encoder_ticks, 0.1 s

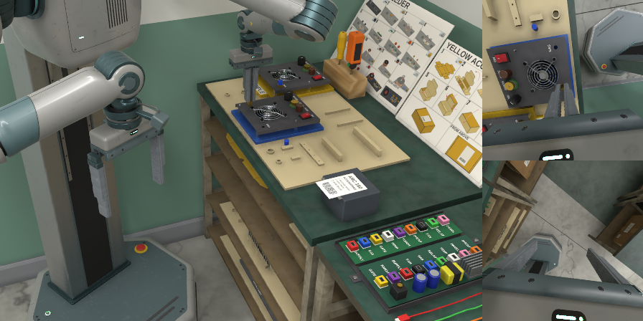R joints 66 49 -69 129 -100 102 -104, 467 -232 300, 0 0 -100, 0 -100 0, 128. L joints 75 17 135 133 -51 -72 -10, 164 511 102, -1 0 -100, -47 -88 0, 7. Torso joints 841. Base. Camera 1229 -819 1027, -52 64 -57, 77 64 1
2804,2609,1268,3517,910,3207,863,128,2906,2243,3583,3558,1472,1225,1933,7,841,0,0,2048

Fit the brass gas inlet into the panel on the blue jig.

2804,2610,1268,3517,911,3206,863,128,2971,2151,3598,3560,1480,1296,2014,0,841,0,0,2048
